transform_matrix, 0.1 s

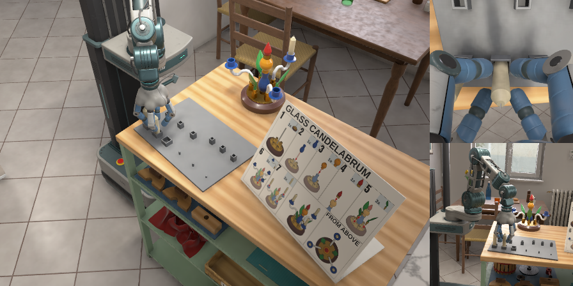R 422 -271 71, 0 0 -100, 63 -77 0, 34, tips 0 -26 157, 27 0 157, 0 26 157, -27 0 158. Base. Camera 1267 -898 1042, -47 51 -72, 74 67 0
matrix: 0.774 0.634 0.003 0.422 0.634 -0.774 0.000 -0.271 0.002 0.002 -1.000 0.071; gripper: 0.034; thumb: 0.000 -0.026 0.157; index: 0.027 0.000 0.157; middle: 0.000 0.026 0.157; ring: -0.027 0.000 0.158
base: 0.000 0.000 0.000

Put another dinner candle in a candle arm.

matrix: 0.774 0.634 0.003 0.422 0.634 -0.774 -0.001 -0.271 0.002 0.003 -1.000 0.071; gripper: 0.024; thumb: 0.000 -0.021 0.157; index: 0.017 0.000 0.157; middle: 0.000 0.021 0.157; ring: -0.022 0.000 0.158
